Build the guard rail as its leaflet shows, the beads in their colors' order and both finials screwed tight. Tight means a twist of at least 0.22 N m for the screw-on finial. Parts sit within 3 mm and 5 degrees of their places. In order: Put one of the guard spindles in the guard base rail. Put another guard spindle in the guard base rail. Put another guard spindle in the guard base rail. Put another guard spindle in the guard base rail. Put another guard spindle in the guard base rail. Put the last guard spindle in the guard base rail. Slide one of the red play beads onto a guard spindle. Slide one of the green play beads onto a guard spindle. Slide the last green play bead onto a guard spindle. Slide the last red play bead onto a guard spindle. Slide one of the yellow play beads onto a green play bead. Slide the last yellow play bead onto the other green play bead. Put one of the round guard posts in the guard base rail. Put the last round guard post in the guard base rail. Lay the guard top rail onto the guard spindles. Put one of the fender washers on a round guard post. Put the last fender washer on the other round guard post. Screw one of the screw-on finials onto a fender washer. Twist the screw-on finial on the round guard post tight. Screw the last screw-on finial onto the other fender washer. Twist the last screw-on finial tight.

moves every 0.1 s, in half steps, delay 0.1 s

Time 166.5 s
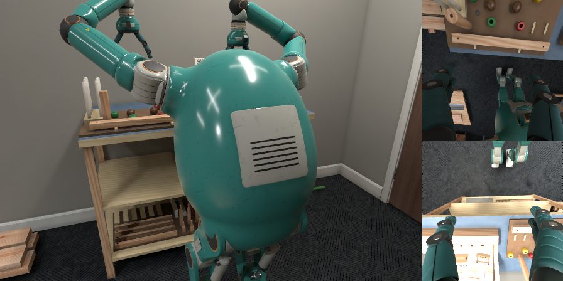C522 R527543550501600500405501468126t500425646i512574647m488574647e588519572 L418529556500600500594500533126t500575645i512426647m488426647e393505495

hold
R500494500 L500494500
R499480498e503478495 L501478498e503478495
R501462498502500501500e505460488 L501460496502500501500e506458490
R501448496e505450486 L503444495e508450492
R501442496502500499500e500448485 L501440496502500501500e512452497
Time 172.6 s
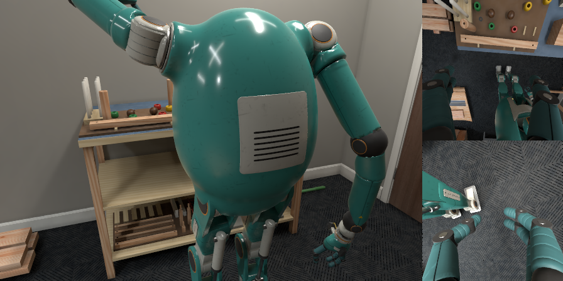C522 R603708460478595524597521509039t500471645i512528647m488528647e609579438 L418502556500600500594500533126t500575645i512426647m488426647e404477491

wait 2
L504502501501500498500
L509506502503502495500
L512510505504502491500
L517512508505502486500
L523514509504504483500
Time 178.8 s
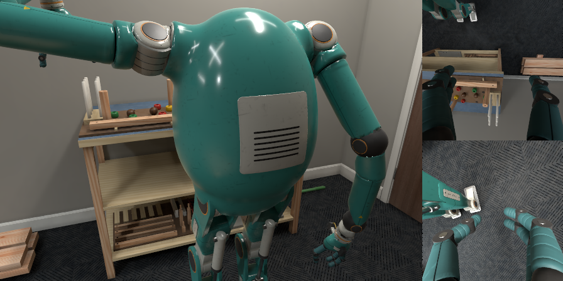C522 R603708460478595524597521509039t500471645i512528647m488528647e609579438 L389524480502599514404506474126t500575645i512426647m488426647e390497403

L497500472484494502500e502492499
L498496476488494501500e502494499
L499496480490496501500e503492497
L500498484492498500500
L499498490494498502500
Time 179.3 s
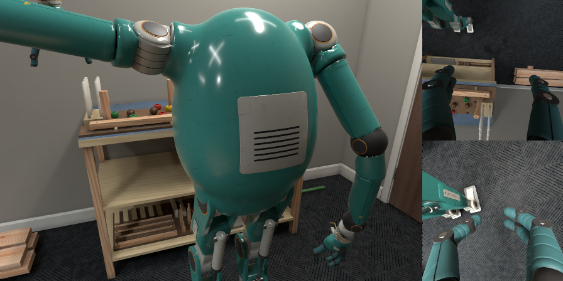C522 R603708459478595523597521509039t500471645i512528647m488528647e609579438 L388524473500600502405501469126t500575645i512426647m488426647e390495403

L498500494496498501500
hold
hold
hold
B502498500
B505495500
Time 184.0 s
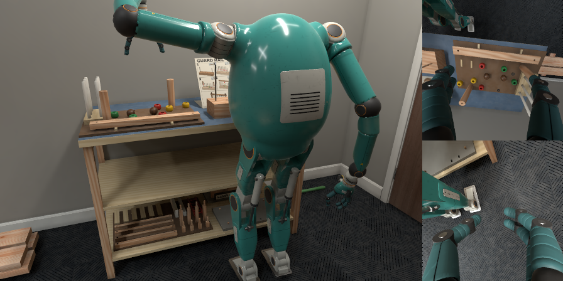C522 R648708551478594524598521507039t500471645i512528647m488528647e655579529 L428524570503600505407504464126t500575645i512426647m488426647e434498499

L467508509505490497500e492518510
L464508511507488496500e493520506
L460512512507486494500e492518510
L458514513507486494500e491516515
L456516513505486495500e490522517
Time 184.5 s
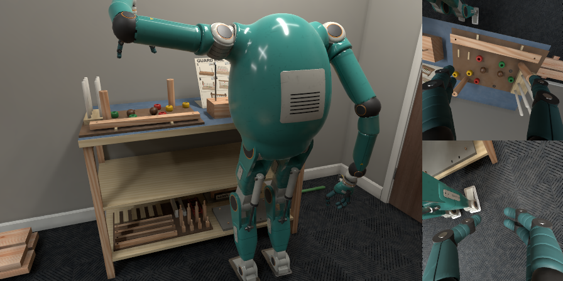C522 R648708550478595524598521507039t500471645i512528647m488528647e655579529 L417528573508599511413512453126t500575645i512426647m488426647e432503502

L454518514505488495500e490524517
L453520516505486495500e489522521
L451522517505486495500e490522519
L451524517503486495500e490524523
L451524519503486495500e489520528
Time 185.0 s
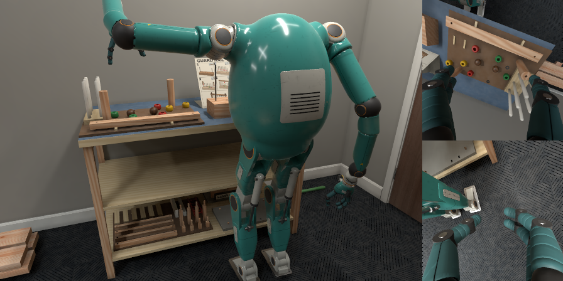C522 R648708551478594524598521507039t500471645i512528647m488528647e655579529 L405532577511598516419518444126t500575645i512426647m488426647e429509508

L454530520501486496500e489520530
Re500498500 L454528520501486496500e490518532
Re500498500 L456528520499486496500e491518535
L456524520499486498500e493512535
L457530519498486499500e491512537
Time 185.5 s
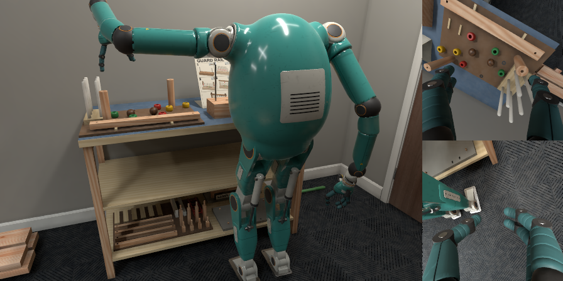C522 R648708550478595524598521507039t500471645i512528647m488528647e655579529 L393540583514598517429521433126t500575645i512426647m488426647e426513518

L460522521496488499500e494504539
L462524520494488500500
L463516518496488501500
L465514515494488502500
L468512512494490502500e495492538
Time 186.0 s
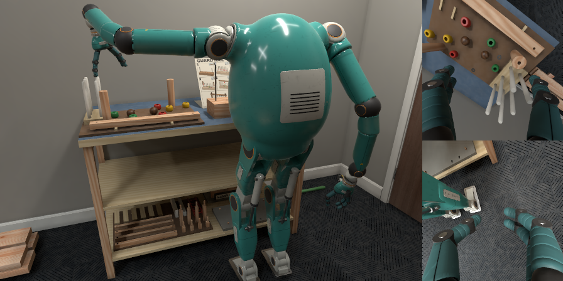C522 R648708550478595524598521507039t500471645i512528647m488528647e655579529 L381546588513598513438518424126t500575645i512426647m488426647e424513529

L470508512493490504500e498488533
L470504510493490504500e499484535
L471500509493490504500e501486535
L474496505493490506500e499486529
L476494502493492506500e501486527
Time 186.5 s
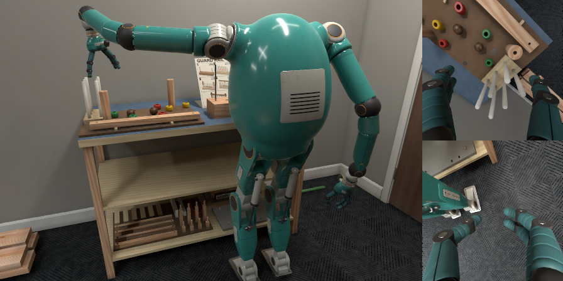C522 R648708550478595524598521507039t500471645i512528647m488528647e655579529 L374546590509599508444512418126t500575645i512426647m488426647e424510539

L477492500493492506500e502484524
L479490499493492506500e502484524
L481486499495492505500e503482520
L483488498495492505500e503484518
L484488496495494505500e502486516
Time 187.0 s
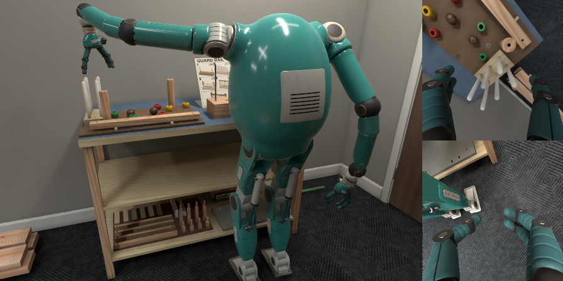C522 R648708550478595524598521507039t500471645i512528647m488528647e655579529 L369543589504600503450505414126t500575645i512426647m488426647e425505545

L486488495495494505500e503488512
L488490495e503488510
L491492496497496503500
L493492498
L498494499499498502500
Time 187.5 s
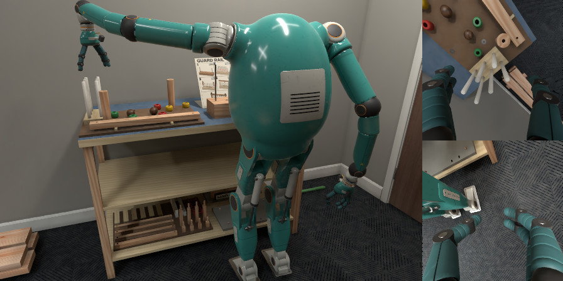C522 R648708550478595524598521507039t500471645i512528647m488528647e655579529 L366541588500600500453501412126t500575645i512426647m488426647e425503548

L498496499
hold
hold
L500514500t500498500i500502500m500502500
L499528498t500490500i500510500m500510500
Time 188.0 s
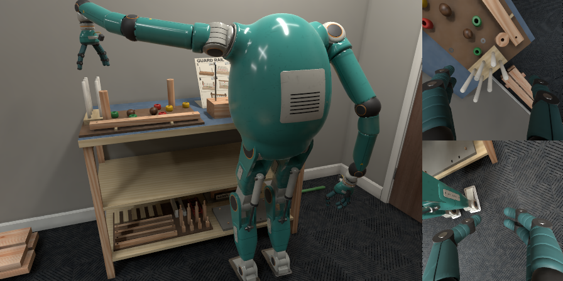C522 R648708550478595524598521507039t500471645i512528647m488528647e655579529 L365542587500600500454500411126t500574646i512427647m488427647e425503548

L497544497t500488500i500512500m500512500
L498552499502498499500t500489500i500511500m500511500
L498542501t500492500i500511500m500511500
L500524500t500494500i500511500m500511500
L500512500t500495500i500511500m500511500
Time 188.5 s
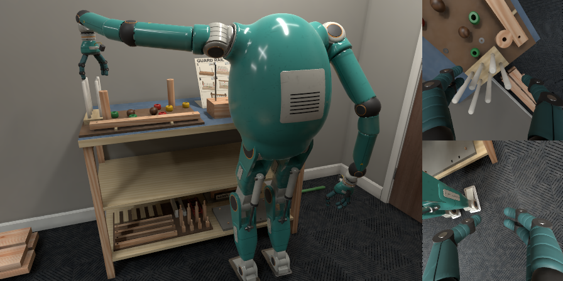C522 R648708550478595524598521507039t500471645i512528647m488528647e655579529 L365552587500600500454500411098t500559646i512444647m488444647e424508544

Lt500494500i500511500m500511500
Lt500493500i500511500m500511500
Lt500492500i500511500m500511500
Lt500492500i500511500m500511500
Lt500491500i500512500m500512500
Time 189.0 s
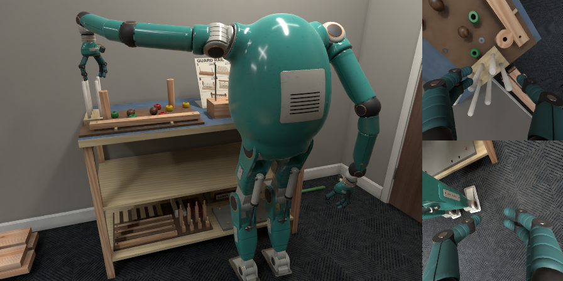C522 R648708550478595524598521507039t500471645i512528647m488528647e655579529 L365552587500600501454501411073t500550646i512460647m488460647e424508544

Lt500491500i500512500m500512500
Lt500491500i500512500m500512500
Lt500491500i500506500m500506500
Lt500489500i500505500m500505500
Lt500488500
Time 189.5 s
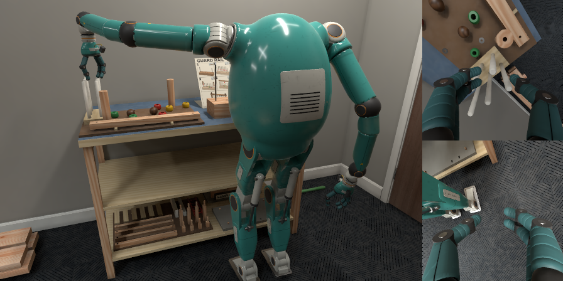C522 R648708550478595524598521507039t500471645i512528647m488528647e655579529 L365552587500600501454501411044t500534646i512474647m488474647e424508544

Lt500496499i500505499m500505499
Lt500486495i500512496m500512496
L500502500t500496500i500500499m500500499
L502514499i500497501m500497501
L503528497499500502500
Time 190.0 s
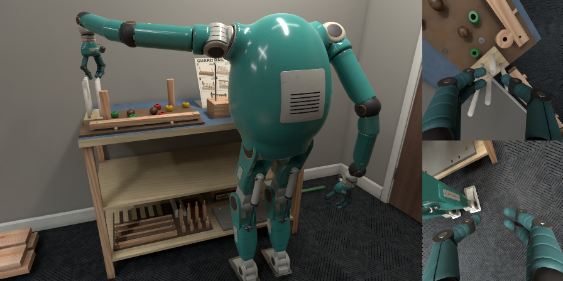C522 R648708550478595524598521507039t500471645i512528647m488528647e655579529 L365553587500600501454501411030t500525645i512478646m488478646e424508543

L501548496
L499562498
L500566500
L501560502e498516494
L501544502
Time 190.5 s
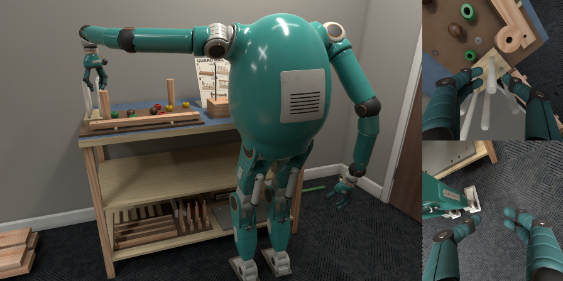C522 R648708550478595524598521507039t500471645i512528647m488528647e655579529 L365569587499600500454499411034t500526646i512475647m488475647e424514540

L500524500
L500510500
hold
hold
Lt500495500i500504500m500504500
Lt500494500i500506500m500506500
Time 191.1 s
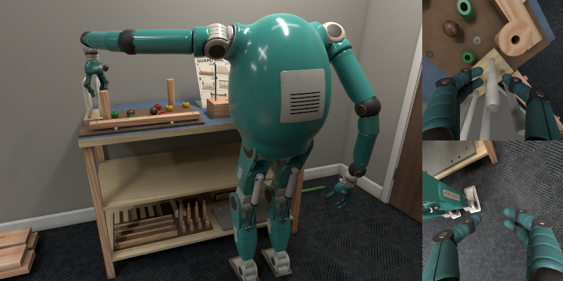C522 R648708550478595524598521507039t500471645i512528647m488528647e655579529 L365572587499600500454499411030t500524646i512477647m488477647e424515540

Lt500494500
Lt500494500i500506500m500506500
Lt500494500i500506500m500506500
Lt500494500i500506500m500506500
Lt500494500i500506500m500506500
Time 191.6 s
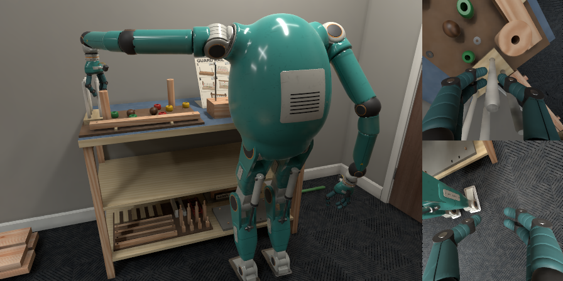C522 R648708550478595524598521507039t500471645i512528647m488528647e655579529 L365572587499600500454499411012t500515646i512485647m488485647e424515540

Lt500494500i500506500m500506500
Lt500494500i500506500m500506500
Lt500499499i500501499m500506499
Lt500496498i500504498m500502499
Lt500492496i500507497m500504498
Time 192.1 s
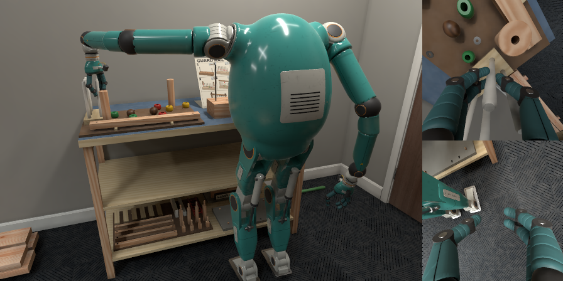C522 R648708550478595524598521507039t500471645i512528647m488528647e655579529 L365572587499600500454499411007t500513646i512487647m488491647e424515540

Lt500489496i500508497m500504498
hold
Li500509497
Lt500492497
Lm500505498
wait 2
L500484500
